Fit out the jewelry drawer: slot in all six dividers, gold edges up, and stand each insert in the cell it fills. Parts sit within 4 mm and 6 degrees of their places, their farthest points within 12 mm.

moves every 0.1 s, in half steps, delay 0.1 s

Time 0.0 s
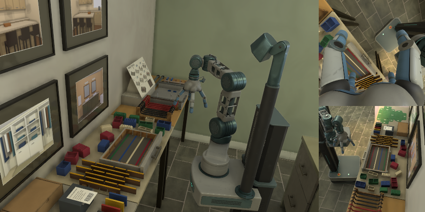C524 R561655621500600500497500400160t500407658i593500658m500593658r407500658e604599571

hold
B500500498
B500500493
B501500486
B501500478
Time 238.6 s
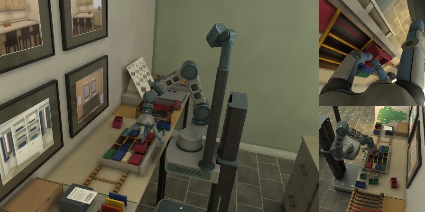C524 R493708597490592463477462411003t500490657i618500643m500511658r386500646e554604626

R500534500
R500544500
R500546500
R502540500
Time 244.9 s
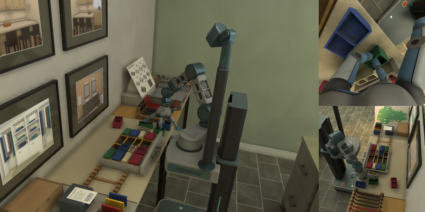C524 R521725671489599486476484404001t500490658i623500638m500511658r376500638e565610644

Ri494500505r506500505
Ri495500504m500497498
Ri496500503
Rr503500502
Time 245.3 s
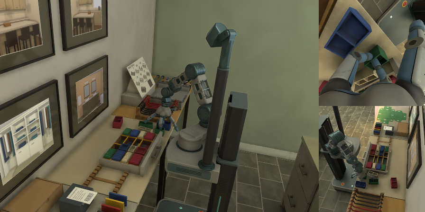C524 R521725671489599486476484404001t500490657i617500644m500510658r383500644e565610645

hold
hold
R500492500
R500480500
R496456496500494500500
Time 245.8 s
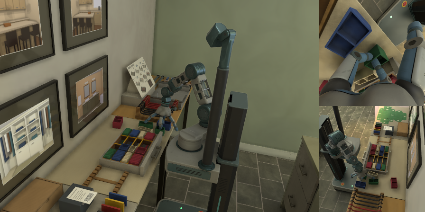C524 R521724671489599487476484404002t500490657i615500645m500511658r384500645e565610644

R492432492500488500500
R483418485500478500500
R473420475500470500500
R460438464500464500500
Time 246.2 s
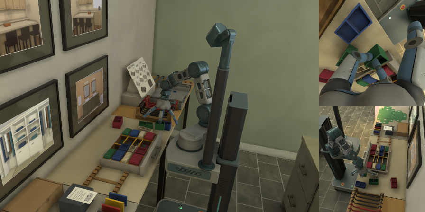C524 R519710668491599486487485402002t500490657i615500645m500511658r384500645e569605639

R447460453498462500500
R437482443498460498500
R428494434500460498500
R422500426500460500500
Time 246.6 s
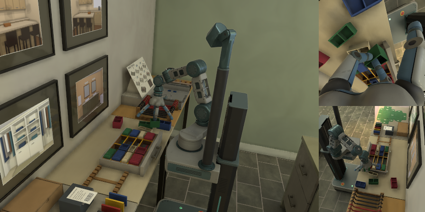C524 R508702658496599484514484402002t500490657i615500645m500511658r384500645e565603636

R418500424498462502500e444514495
R416500424498462500500
R418500422500462500500
R414500420500460502500
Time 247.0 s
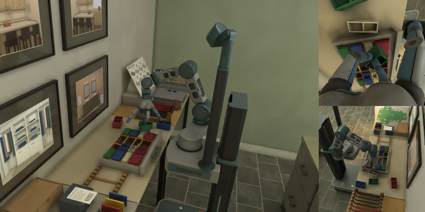C524 R491702642501599483541484410002t500490657i615500645m500511658r384500645e553606635

R416500420500460502500
R416500422500460500500
R416500422498462500500
R418500424498462500500
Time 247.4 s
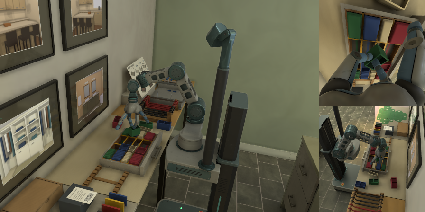C524 R473702625506599484565484426002t500490657i615500645m500511658r384500645e537608633

R420500426500462502500
R426500430500462502500e423530476
R432500436500460502500e429532474
R445500449500460500500
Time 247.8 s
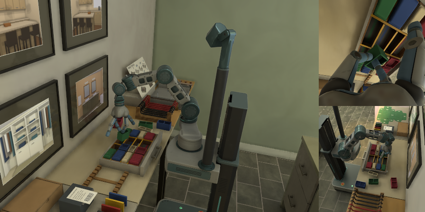C524 R457703610510599486584484447002t500490657i615500645m500511658r384500645e519614628

R456500458500464500500
R468504470498468502500
R479510479498474502500i499500501m500495498r501500501
R489518491500484500500
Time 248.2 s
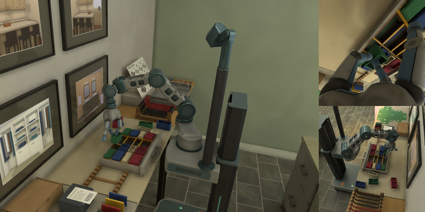C524 R449703602513599488594484471002t500490657i615500645m500511658r385500645e508618623

R494522496
R498518500500498502500
R500510500
hold
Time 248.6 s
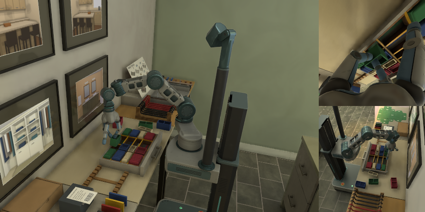C524 R447707601513599489596485476001t500490657i615500646m500510658r385500646e505621622

R500502498
hold
hold
hold
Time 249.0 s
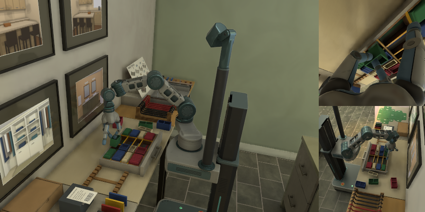C524 R447708601513599489596485476001t500490657i615500646m500510658r385500646e505621622

R500500500500500494500
R500502502499500490500
R496512502497498486500
R498522500497498486500
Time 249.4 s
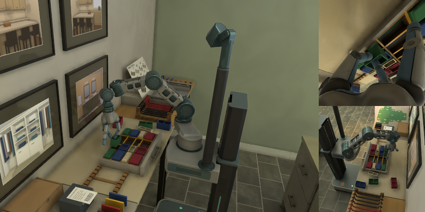C524 R447708601517598489595480476001t500490657i615500646m500510658r385500646e503622622

R498536500497500490500
R502546500
R502546500
R500540500
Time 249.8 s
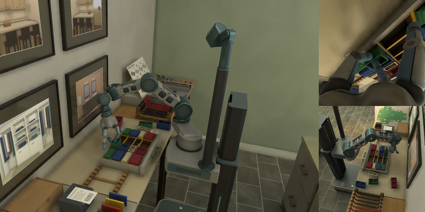C524 R448716601523596488594474477001t500490657i615500646m500510658r385500646e497626622

R498526500
R500514500
hold
hold
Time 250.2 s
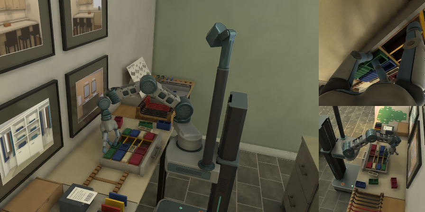C524 R447721601523597488594475477001t500490657i615500646m500511658r385500646e496629622

hold
Rt500501500m500496498
R500500500m500499499
Rt500499500m500501500
R500498500t500496500m500503500
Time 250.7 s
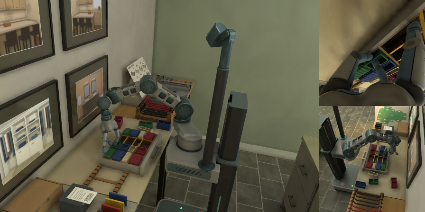C524 R447721601523597488594475477002t500490657i615500646m500511658r385500646e496629622

R500494500m500503500
R500490500
R500480500i502500498m500502500r498500498
R500472500t500499500i506500496r494500496
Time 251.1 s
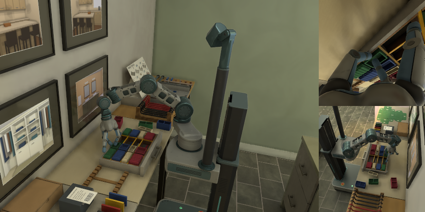C524 R447720601523597488594475477009t500487657i615500646m500514658r385500646e496628622

R500474500i507500494m500500499r493500494
R500482500i507500495r493500495
Ri504500496
Rr498500498
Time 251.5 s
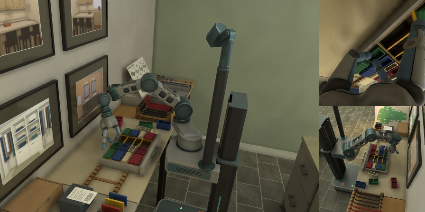C524 R447715601523597488594475477010t500486657i621500641m500515658r379500641e497626622

Rr498500498
Ri501500499
hold
Rt500488500m500512500
R502500502500502500500t500478500m500521500
R504500508502508500500
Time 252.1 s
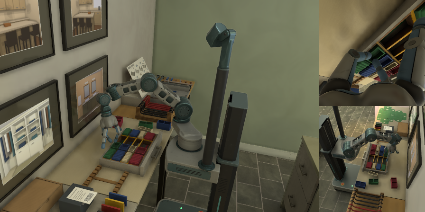C524 R447715601523597488594475477014t500484657i624500639m500516657r376500638e497626622

R509498518502516502500
R518498529502526504500
R526500543502532506500m500502500e551488525
R535500558504536506500
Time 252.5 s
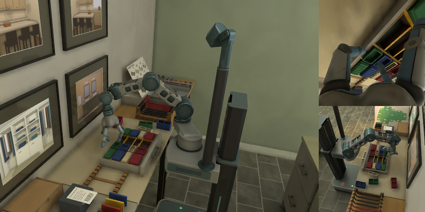C524 R449714604520597486591476466052t500464657i624500639m500535657r376500638e501624624

R544498574506538506500
R551498585506540506500
R555500593506538506500
R557500597506538504500
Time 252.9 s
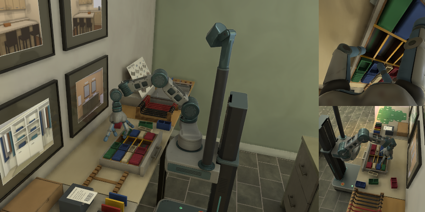C524 R458714619512598486579482442053t500464657i624500639m500535657r376500638e514620631

R557500597506538504500
R557500597506538502500
R557500599506538502500
R557500599508538502500e555494525
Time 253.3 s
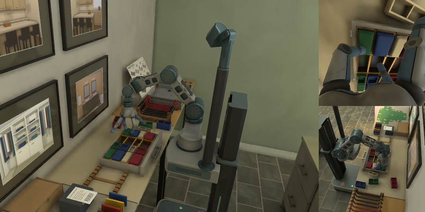C524 R469715639505599487560486421053t500464657i624500638m500535657r376500638e528615637

R557498597508538502500e553500523
R557498595508538502500
R555500595508540500500
R551500589508540500500
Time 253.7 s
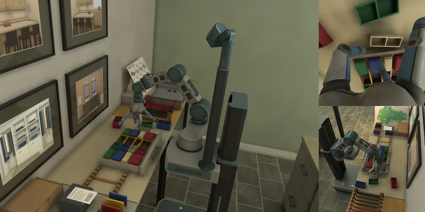C524 R481714660501600491536491407053t500464657i624500638m500536657r376500638e539614642

R546500578508538500500
R537502564508536500500
R529506551508534498500
R520514535506530498500
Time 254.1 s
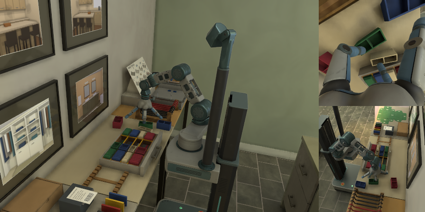C524 R491715677499600496509496400053t500464657i624500638m500536657r376500638e545614647

R511522519504522498500
R507522510504512500500
R502514504502504500500
R500506502
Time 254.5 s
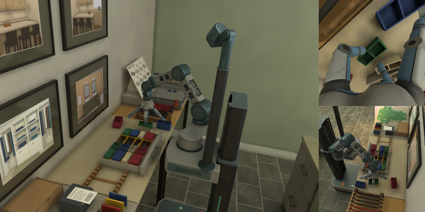C524 R494719683500600499492499400053t500464657i624500638m500536657r376500638e544615648

hold
hold
R500500498
hold
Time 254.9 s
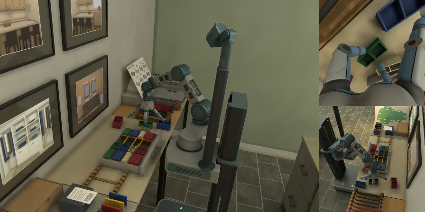C524 R494719683500600500492500400053t500464657i624500638m500536657r376500638e544615649

hold
R500500500
R500502500
R500506500
R500514500
R500526500
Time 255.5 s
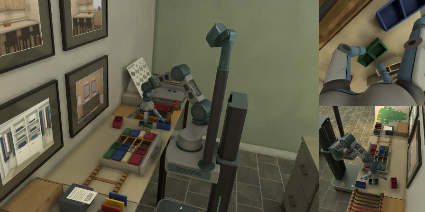C524 R494720683500600500492500400053t500464657i624500638m500536657r376500638e544615649

R500528500
R500520500
R500510500
hold
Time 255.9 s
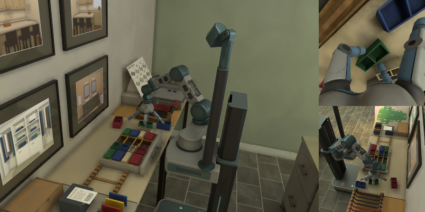C524 R494725683500600500492500400053t500464657i624500638m500536657r376500638e542617650

hold
hold
Rt500505500m500495500
hold
Rt500505500m500495500
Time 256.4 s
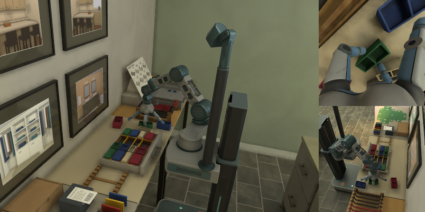C524 R494725683500600500492500400049t500466657i624500638m500534657r376500638e542618650

Rt500505500m500495500
Rt500505500m500495500
Rt500505500m500495500
Rt500502499m500497499
Ri498500502m500496498r502500502
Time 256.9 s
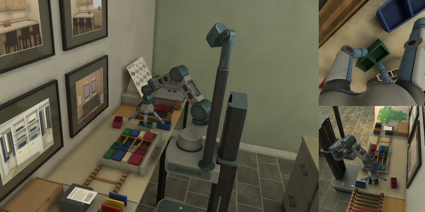C524 R494725683500600500492500400039t500471658i624500639m500529658r376500638e542617650

Ri497500503r504500503
Ri496500503r504500504
Ri497500503m500497499r504500503
Rr505500504
Ri496500503r504500503
R500498500i498500502r504500503
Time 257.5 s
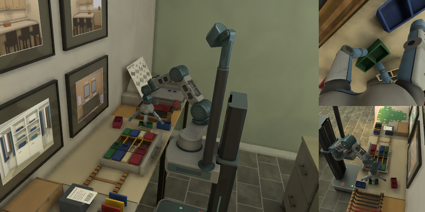C524 R494725683500600500492500400039t500471657i620500642m500529657r381500643e542618650

R500492500e508502496
R500480498500502500500i498500501
R500456496500508500500i500500499
R496434494500516500500
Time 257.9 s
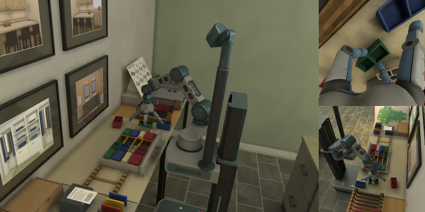C524 R494724683500600500491500400039t500471657i617500644m500529657r385500645e543618649

R493426490500524500500i498500501
R491432486500532500500
R487456479500536500500i499500501
R482480471500538500500i499500501
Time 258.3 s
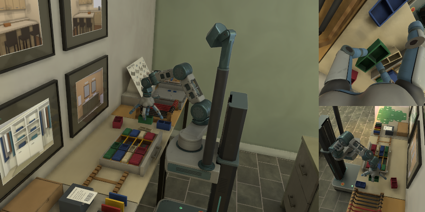C524 R493710681500600500475500403039t500471657i616500645m500529657r385500646e547612645

R476494461500540498500
R471498453500540498500
R467500446498538500500
R465500438498538500500e487502481
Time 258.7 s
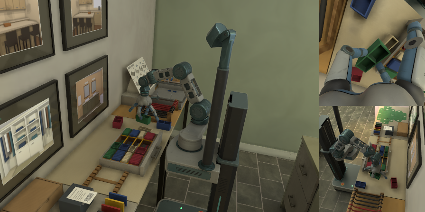C524 R488707673500600500448501415039t500471657i615500645m500529657r385500646e545610642

R460500432500538500500
R456500428500540500500
R454500424500540500500
R454500422498538500500
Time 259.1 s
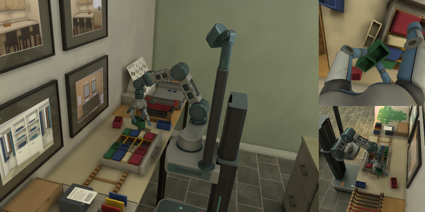C524 R480707659500600500426500433039t500471657i615500645m500529657r385500646e541610638

R456498422498538500500
R456498424500540500500
R456500428500540500500e473512475
R458500432500538502500
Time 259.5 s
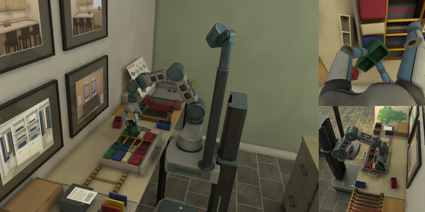C524 R471707643500600500410500456039t500471657i615500645m500529657r385500646e535610633

R465500440500538502500
R467500446498538500500
R471500453498540500500
R478498461500540500500
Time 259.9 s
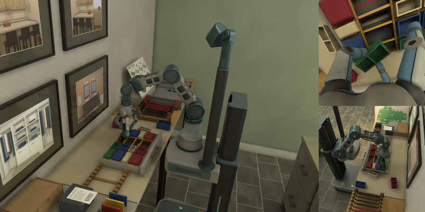C524 R463707630500600500401500483039t500471657i615500645m500529657r385500646e529612628

R484500471500538500500
R487500477500536500500
R491502486500532500500
R493504490500526502500
